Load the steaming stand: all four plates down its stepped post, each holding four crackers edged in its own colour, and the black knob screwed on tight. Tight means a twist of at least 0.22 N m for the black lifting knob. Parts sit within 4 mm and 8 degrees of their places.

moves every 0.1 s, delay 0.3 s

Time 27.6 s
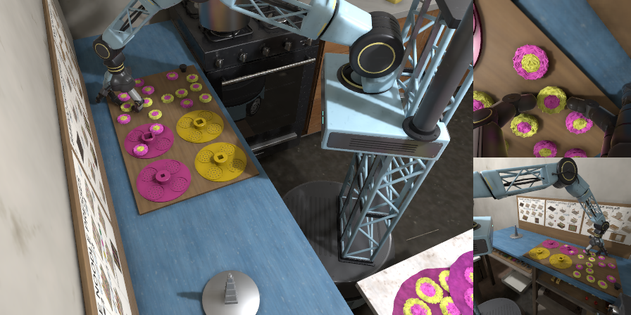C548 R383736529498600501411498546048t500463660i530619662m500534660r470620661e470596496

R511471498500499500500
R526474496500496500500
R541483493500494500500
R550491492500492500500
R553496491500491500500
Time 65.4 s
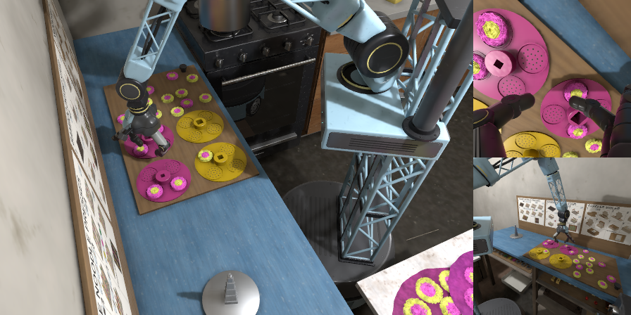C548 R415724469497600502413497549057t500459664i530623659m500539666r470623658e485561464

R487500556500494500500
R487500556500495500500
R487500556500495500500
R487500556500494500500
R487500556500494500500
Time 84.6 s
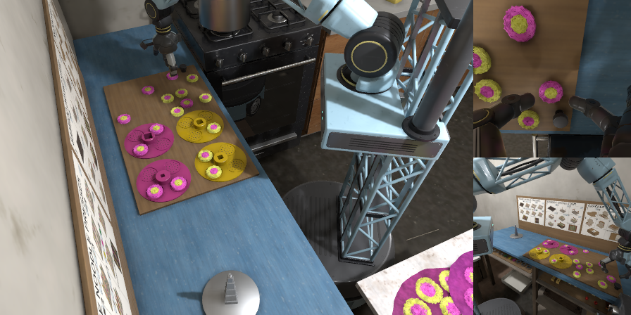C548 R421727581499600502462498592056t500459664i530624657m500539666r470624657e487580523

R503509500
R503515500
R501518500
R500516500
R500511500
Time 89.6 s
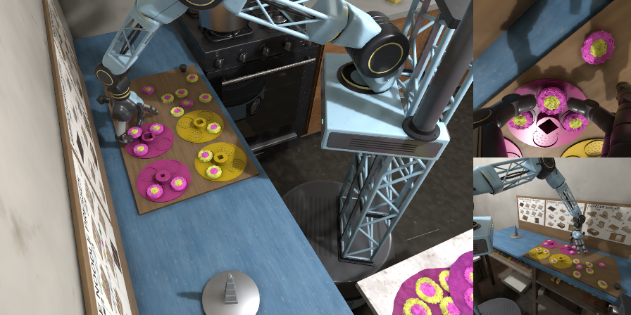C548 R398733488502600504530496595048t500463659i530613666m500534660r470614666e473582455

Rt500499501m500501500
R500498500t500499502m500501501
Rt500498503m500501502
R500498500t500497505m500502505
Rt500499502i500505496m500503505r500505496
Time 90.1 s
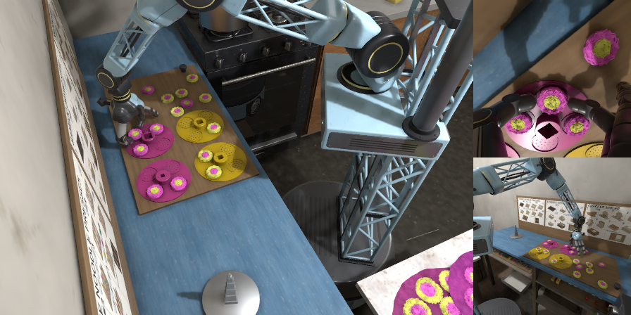C548 R399734488501600504530496595051t500461661i530613666m500536661r470614666e473582455

Ri500508494r500508494
Rt500501499i500508494r500508494
hold
R500499500t500499499
R500493500t500498500
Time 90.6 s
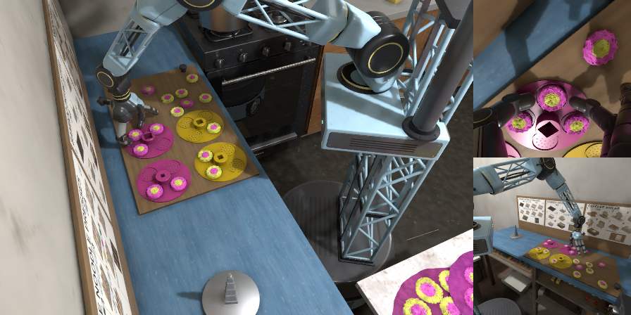C548 R399733488501600504530496595055t500461664i530621660m500539666r470621660e473582455

R499486501i500501499r500500499
R494480510r500501499
R487479521500501500500i500502498r500503497
R478485534499503501500i500503497
R473494540499505501500
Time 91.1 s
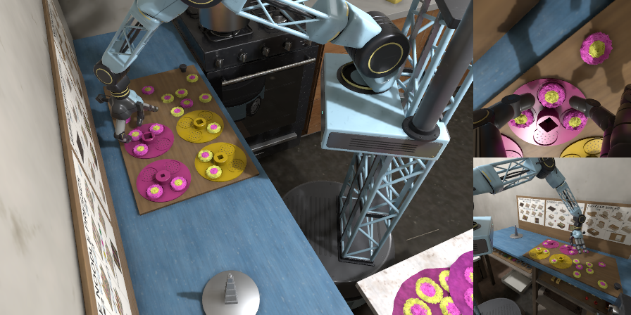C548 R398728489501600504530496595057t500459664i530622660m500539666r470620661e475579455

R474502541499505500500i500504496r500505496
R477505535499505500500
R484505525r500503498
R490505516i500503497
R495504508
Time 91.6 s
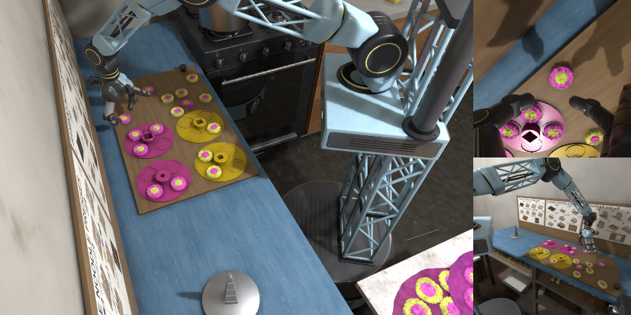C548 R385725509501600502538497593057t500459664i530622660m500539666r470625657e470588468

hold
hold
Ri500503497
hold
R501504498500501501500
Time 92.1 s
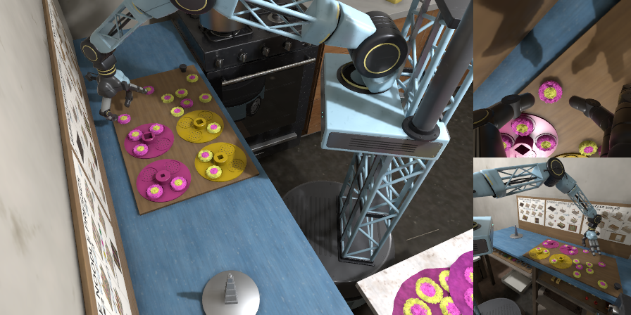C548 R383727512501600502538498593057t500459664i530621661m500539666r470624658e469591471

R502508497i500503497
R502514498
R501517499i500503497
R501516500i500503497
R500511500i500503497
R500506500i500503497
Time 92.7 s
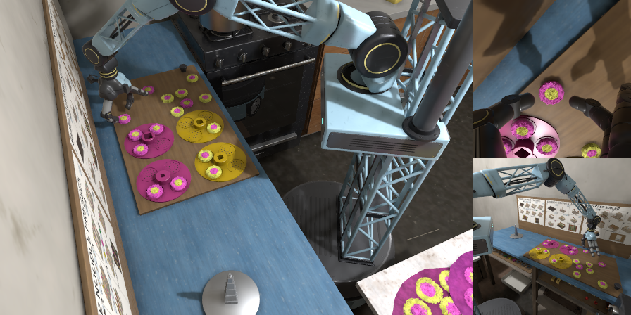C548 R383732511500600502539498592057t500459664i530618662m500539666r470624658e468594471

hold
Rt500500501i500505496
hold
Rt500501498i500508493m500498497
R501504501t500504495m500495494
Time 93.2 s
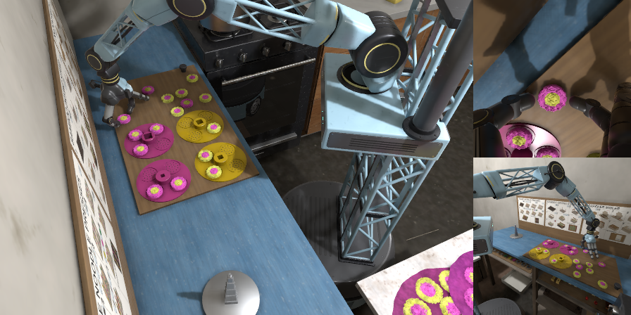C548 R383735511500600502538498592056t500460663i530616664m500539666r470624658e467595471

R501506501i500504496m500495494
R501506501t500504497m500495497
R500506501t500501501m500500501
Rt500498505i500502498m500498500r500499501
Ri500500499r500497502
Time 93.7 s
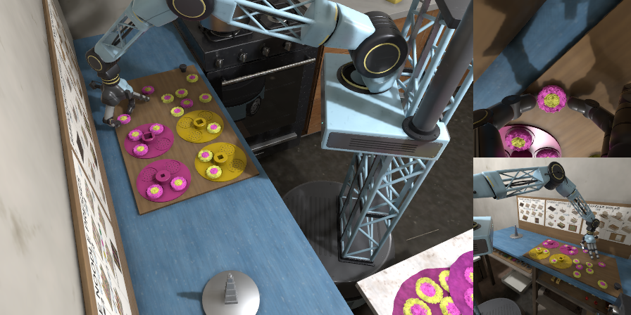C548 R383736511500600502538498592048t500463658i530621660m500534660r470624658e467596471

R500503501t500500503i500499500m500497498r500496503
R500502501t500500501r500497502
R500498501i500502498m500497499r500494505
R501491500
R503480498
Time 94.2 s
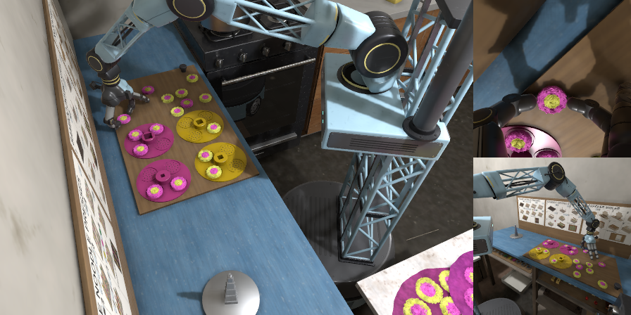C548 R383736511500600501538499592048t500463660i530615665m500534660r470619661e467596472

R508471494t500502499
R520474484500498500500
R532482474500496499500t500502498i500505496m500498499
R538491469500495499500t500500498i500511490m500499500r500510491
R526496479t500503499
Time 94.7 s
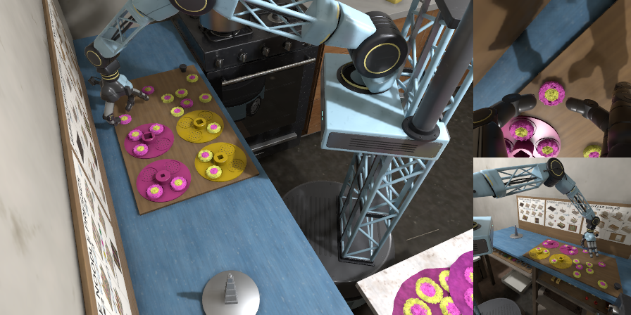C548 R387726508499600502538498593045t500463660i530613666m500532660r470614666e471586468

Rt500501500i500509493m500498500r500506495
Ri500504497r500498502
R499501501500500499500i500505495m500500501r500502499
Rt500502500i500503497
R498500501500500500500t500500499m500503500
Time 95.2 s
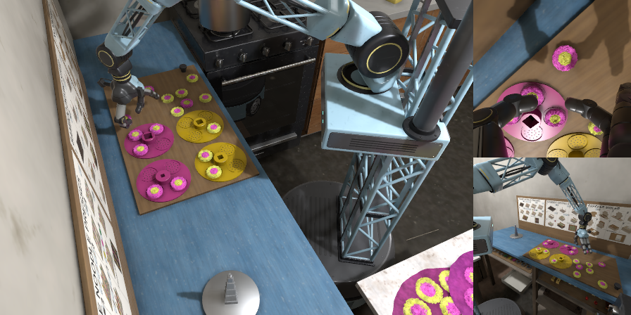C548 R398724500500600502534498594042t500465658i530621661m500530660r470623658e475576463

R492500506500501500500t500496503m500506503
R485500513t500493506m500508506
R476501521500503500500
R471503524500504500500
R476506520t500499501
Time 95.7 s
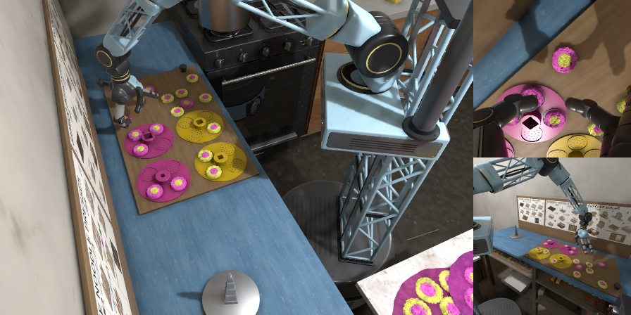C548 R395724502500600502534498594050t500463661i530624657m500536663r470625657e474579464

R485507512500501500500
R494504505
hold
hold
R499504500
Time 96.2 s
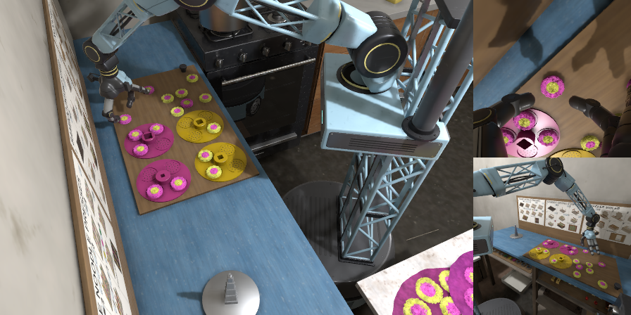C548 R385727511501600502538497592056t500459664i530624657m500539666r470625657e469590470

R498509501
R498515501499500500500
R499517501
R500516501
R500511500
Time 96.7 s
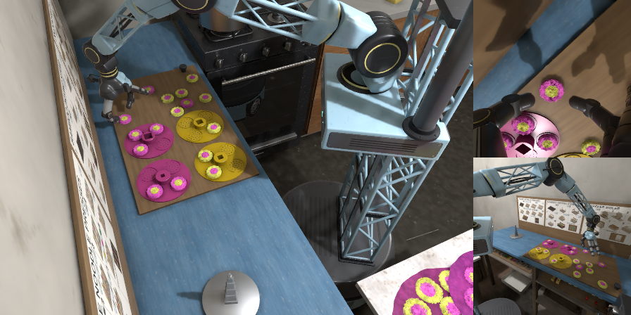C548 R384730511501600502538498592056t500459664i530624657m500539666r470625657e468592471

R501505500
hold
hold
R500504500t500502497m500498497
R500506500t500506494m500495494
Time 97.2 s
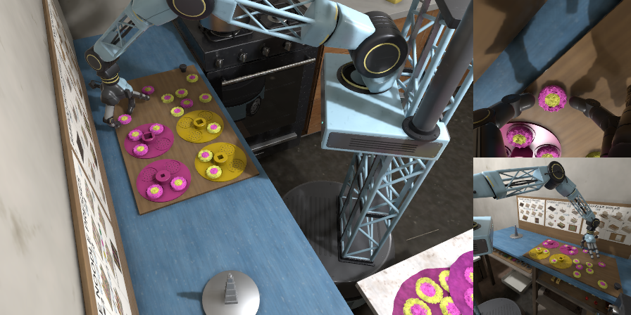C548 R384734511501600501538499592056t500460664i530624657m500539666r470625657e467595472

R501508501t500505495m500495495
R501507502t500503497m500495497
R501505502t500498503m500499500
Rt500498505i500496504m500498500r500497503
R501502501i500493506m500499501r500495504
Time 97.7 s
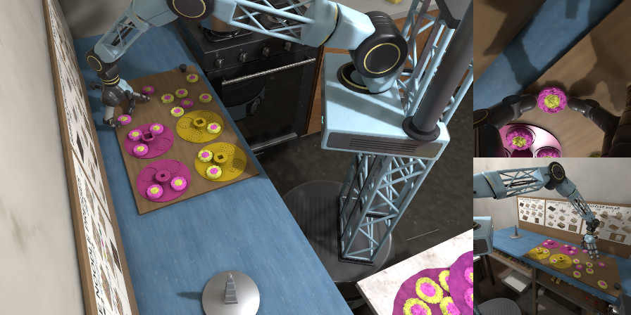C548 R384736511500600501538499593048t500464658i530624657m500535661r470625657e467596472

R501501501t500501502m500497499r500495504
R501497501i500497503m500497498r500496503
R501491500t500501500i500497502r500494504
R503480498t500502499i500497502m500498499r500494504
R508473494t500503497
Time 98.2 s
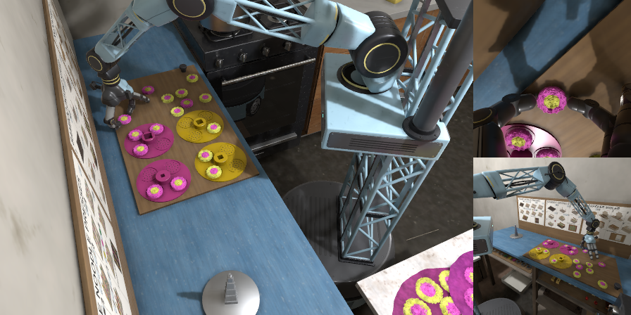C548 R384736511500600501538499592049t500462661i530618663m500534661r470619662e467596472

R519474485501498500500i500497502r500498502
R531482475501496500500
R538490468501495499500
R541496467500495499500
R542499467500495499500
